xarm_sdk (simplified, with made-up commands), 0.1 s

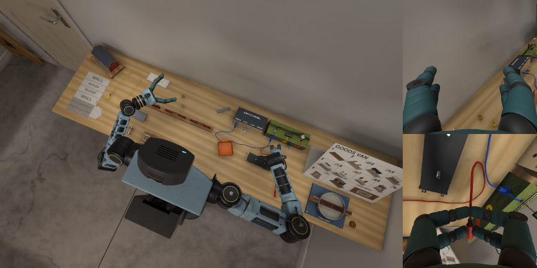R 395 -449 95, 38 -23 -90, 87 43 26, 0, tips 19 -5 108, 19 6 108, -19 10 109, -19 -10 109. L 447 223 303, 80 -59 -7, -58 -74 -35, 112, tips 19 66 131, 19 -66 131, -19 -66 131, -19 66 131. Base. Camera 52 -125 1294, 23 9 -97, 39 -92 1
right.set_servo_cartesian([395.1, -449.4, 94.9, 163.9, 21.2, 110.2])
right.set_gripper_position(0)
right.move_thumb(18.6, -5.3, 108.1)
right.move_index(18.6, 6.3, 108.3)
right.move_middle(-18.6, 10.4, 108.6)
right.move_ring(-18.6, -10.4, 108.6)
left.set_servo_cartesian([446.8, 223.2, 303.3, -101.6, -69.0, -115.7])
left.set_gripper_position(850)
left.move_thumb(18.6, 66.1, 131.0)
left.move_index(18.6, -66.1, 131.0)
left.move_middle(-18.6, -66.1, 131.0)
left.move_ring(-18.6, 66.1, 131.0)
base.move(0.0, 0.0, 0.0)

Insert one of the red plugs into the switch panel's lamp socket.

right.set_servo_cartesian([406.2, -408.5, 91.3, 167.0, 22.4, 123.5])
right.move_thumb(18.6, 3.0, 101.0)
right.move_index(18.6, -6.8, 96.6)
right.move_middle(-18.6, -4.2, 97.0)
right.move_ring(-18.6, 4.2, 96.9)
left.set_servo_cartesian([446.7, 223.2, 303.4, -101.5, -69.0, -115.8])
base.move(0.0, 0.1, 0.0)
